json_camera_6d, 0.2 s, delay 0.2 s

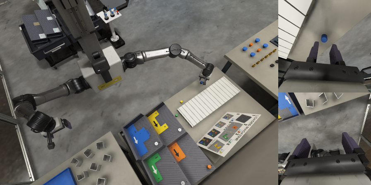R -429 206 848, 8 44 89, -88 46 -15, 94. L 604 -126 1469, 11 42 90, -88 -38 28, 35. Base. Camera 1385, -8 -44 -89
{"right": {"position": [-0.429, 0.206, 0.848], "rotation": [0.475, 0.770, -0.425, -0.876, 0.459, -0.148], "gripper": 0.094}, "left": {"position": [0.604, -0.126, 1.469], "rotation": [-0.466, 0.821, -0.330, -0.878, -0.385, 0.284], "gripper": 0.035}, "base": [0.000, 0.000, 0.000]}

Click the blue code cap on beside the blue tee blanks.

{"right": {"position": [-0.429, 0.205, 0.849], "rotation": [0.475, 0.770, -0.425, -0.876, 0.459, -0.147], "gripper": 0.094}, "left": {"position": [0.609, -0.121, 1.485], "rotation": [-0.440, 0.821, -0.365, -0.894, -0.361, 0.264], "gripper": 0.035}, "base": [0.000, 0.000, 0.000]}
